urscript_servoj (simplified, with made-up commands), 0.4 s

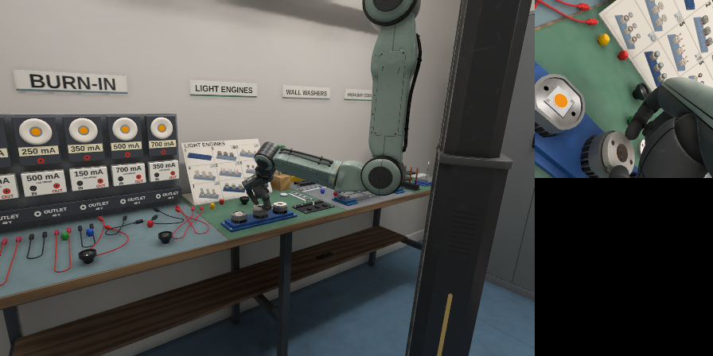R joints 1 -9 108 -35 -73 26, 482 -120 853, -14 -30 -94, 86 -51 3, 22, tips 22 28 129, 23 84 131, 8 54 76, -14 52 67. Torso joints 750. Base. Camera -24 826 1233, 44 -86 -24, -89 -46 2
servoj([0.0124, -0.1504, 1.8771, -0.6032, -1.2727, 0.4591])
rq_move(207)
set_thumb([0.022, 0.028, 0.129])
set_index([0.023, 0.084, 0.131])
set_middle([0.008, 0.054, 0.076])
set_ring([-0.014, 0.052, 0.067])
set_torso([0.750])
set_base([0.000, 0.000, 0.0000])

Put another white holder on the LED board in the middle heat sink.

servoj([0.0122, -0.1507, 1.8652, -0.6049, -1.2628, 0.4667])
rq_move(204)
set_thumb([0.022, 0.027, 0.129])
set_index([0.023, 0.085, 0.131])
set_middle([0.008, 0.053, 0.077])
set_base([0.000, 0.000, -0.0001])
